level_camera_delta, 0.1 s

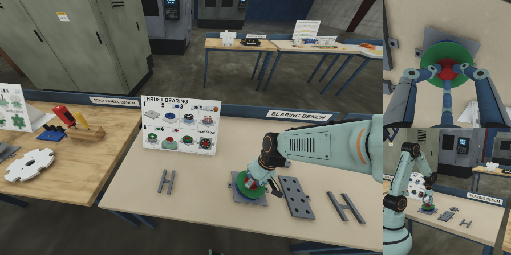R 261 560 237, 0 100 0, -93 0 37, 26, tips 0 -21 146, 18 11 146, -19 11 146. Base. Camera 632, 0 70 71, 100 0 0

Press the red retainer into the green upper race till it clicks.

R500500500500500500513t500488500i510506500m490506500 B500500500
